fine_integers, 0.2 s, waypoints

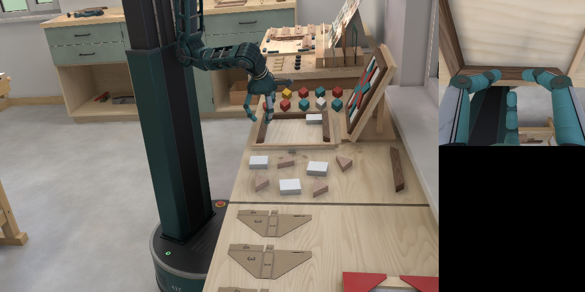R 273 31 61, -2 -3 -100, -9 -100 3, 39, tips 0 -28 153, 24 14 152, -24 14 152. Base. Camera 963 -1175 635, -54 73 -43, 83 55 -11
27299,3085,6092,31079,-1432,-340,3910,0,-2788,15267,2386,1377,15231,-2435,1406,15228,0,0,0

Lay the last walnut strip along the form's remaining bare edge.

27316,3081,6085,31089,-1414,-357,3943,0,-2898,15269,2408,1348,15191,-2391,1357,15246,4950,0,0
